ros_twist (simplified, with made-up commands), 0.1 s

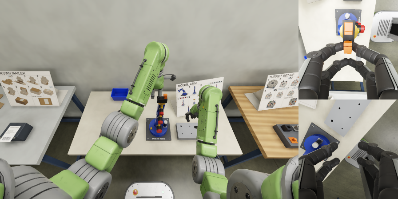R 467 -274 299, -1 0 -100, -78 -63 0, 38, tips 18 -27 146, 18 27 147, -18 26 147, -18 -27 146. L 548 -41 458, 2 -3 -100, -100 1 -2, 8, tips 18 10 146, 18 -13 146, -18 -5 145, -18 5 145. Base. Head 0 52. Camera 109 -2 982, 61 0 -79, -1 -100 0

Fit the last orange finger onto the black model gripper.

right_twist: {linear: {x: 0.000, y: 0.000, z: 0.000}, angular: {x: 0.00, y: 0.00, z: 0.00}}
right_gripper: {position: 0.038}
right_thumb: {thumb_x: 0.000, thumb_y: 0.000, thumb_z: 0.000}
right_index: {index_x: 0.000, index_y: 0.000, index_z: 0.000}
right_middle: {middle_x: 0.000, middle_y: 0.000, middle_z: 0.000}
right_ring: {ring_x: 0.000, ring_y: 0.000, ring_z: 0.000}
left_twist: {linear: {x: 0.009, y: -0.005, z: -0.017}, angular: {x: 0.00, y: 0.00, z: 0.00}}
left_gripper: {position: 0.000}
left_thumb: {thumb_x: 0.000, thumb_y: 0.000, thumb_z: 0.000}
left_index: {index_x: 0.000, index_y: 0.000, index_z: 0.000}
left_middle: {middle_x: 0.000, middle_y: 0.000, middle_z: 0.000}
left_ring: {ring_x: 0.000, ring_y: 0.000, ring_z: 0.000}
cmd_vel: {linear: {x: 0.000, y: 0.000}, angular: {z: 0.00}}
head: {pan: 0.00, tilt: 0.00}
